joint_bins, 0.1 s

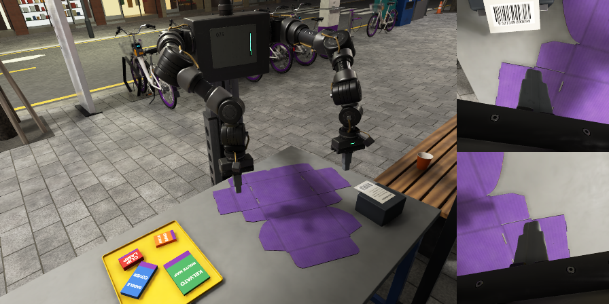R joints 90 14 -127 71 -53 7 -23, 620 -200 132, 9 -1 -100, -11 -99 0, 0. L joints 87 12 -126 53 -54 15 -47, 666 222 131, 8 -1 -100, -10 -99 0, 0. Torso joints 852. Base. Camera 1381 -476 747, -82 27 -50, 35 94 -7

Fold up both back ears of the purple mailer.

127 128 128 127 128 128 128 0 127 128 128 127 128 128 128 1 128 128 128 128
